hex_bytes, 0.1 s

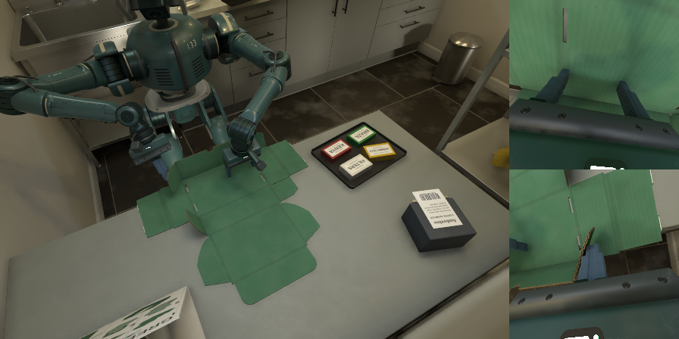R -308 680 565, 32 87 -38, -89 13 -45, 0. L -82 725 626, -10 97 20, -89 0 -46, 80. Base. Camera 1542, -4 76 65, 100 5 0

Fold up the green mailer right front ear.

81B75A81D82B803812FFF80080080080080080045D800800800
